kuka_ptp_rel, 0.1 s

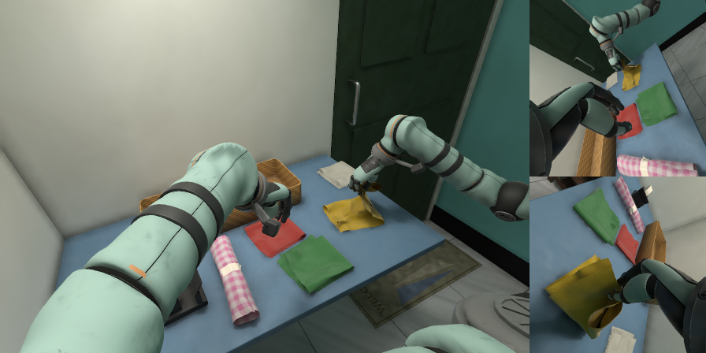R joints 55 17 -20 93 79 -113 -2, 563 -50 875, 24 -19 -95, 21 97 -14, 0, tips 13 35 105, 17 44 106, 3 42 105. L joints 83 105 -69 124 135 -53 -18, 440 274 1005, 10 -1 -99, -47 88 -5, 23, tips 12 -22 105, 18 -57 105, 4 -57 105. Torso joints 196. Base. Camera 88 427 1370, 77 -31 -56, -42 -91 -8

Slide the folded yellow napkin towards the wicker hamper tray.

R: PTP_REL {A1 1.69, A2 -0.99, A3 -1.73, A4 -2.51, A5 -0.69, A6 -1.09, A7 1.01}
L: PTP_REL {A1 -0.08, A2 0.02, A3 -0.03, A4 -0.13, A5 0.11, A6 0.02, A7 -0.25}
L: GRIP(22.9)
